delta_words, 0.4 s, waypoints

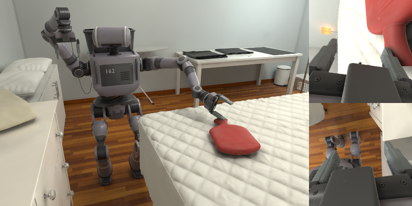R -457 223 1225, 0 100 0, -96 0 -29, 94. L 390 514 1148, 67 29 -68, -24 96 16, 93. Camera 1418, 0 38 93, 100 1 0

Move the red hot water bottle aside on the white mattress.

R right 0 L left 83 up 2 away 1 tipaway 1 ccw 6 tipleft 5 open 1
